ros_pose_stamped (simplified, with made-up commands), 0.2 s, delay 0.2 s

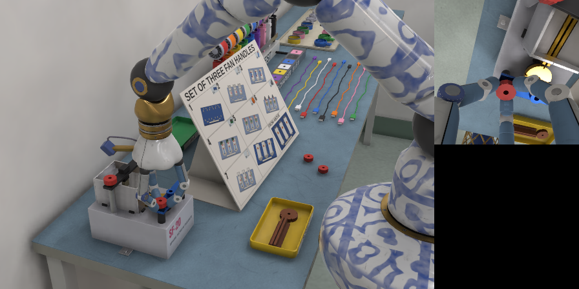R 537 76 129, 0 -1 -100, -17 -99 1, 20, tips 0 -18 146, 15 8 146, -15 9 146. Base. Camera 121 797 714, 33 -81 -49, -92 -38 0
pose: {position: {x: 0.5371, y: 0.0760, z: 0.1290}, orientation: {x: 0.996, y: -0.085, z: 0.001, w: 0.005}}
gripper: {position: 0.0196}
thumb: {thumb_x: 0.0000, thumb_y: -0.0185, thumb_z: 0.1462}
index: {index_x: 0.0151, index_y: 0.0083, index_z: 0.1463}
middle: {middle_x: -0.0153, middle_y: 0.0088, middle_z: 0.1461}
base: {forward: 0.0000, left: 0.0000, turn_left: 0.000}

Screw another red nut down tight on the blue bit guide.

pose: {position: {x: 0.5361, y: 0.0766, z: 0.1286}, orientation: {x: 0.869, y: -0.495, z: 0.002, w: 0.006}}
gripper: {position: 0.0046}
thumb: {thumb_x: 0.0000, thumb_y: -0.0044, thumb_z: 0.1394}
index: {index_x: -0.0023, index_y: -0.0012, index_z: 0.1363}
middle: {middle_x: 0.0010, middle_y: -0.0032, middle_z: 0.1362}
base: {forward: 0.0000, left: 0.0001, turn_left: 0.000}
